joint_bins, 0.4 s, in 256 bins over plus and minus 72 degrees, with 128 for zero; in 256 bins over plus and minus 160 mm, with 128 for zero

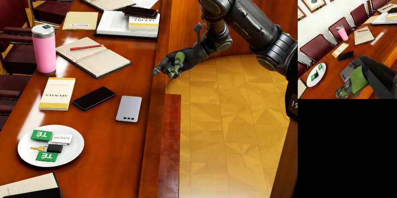R joints 140 19 -85 144 -60 79 128, 211 -462 169, 89 12 -44, -7 -92 -39, 53, tips 16 3 114, 17 96 110, 7 50 71, -12 46 64, -26 43 58. Torso joints 724. Camera 1090 443 912, -56 -61 -56, -76 65 4

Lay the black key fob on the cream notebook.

129 131 162 120 171 126 85 89 129 141 126 129 117 129 128 128 126 128 128 126 128 129 126 128
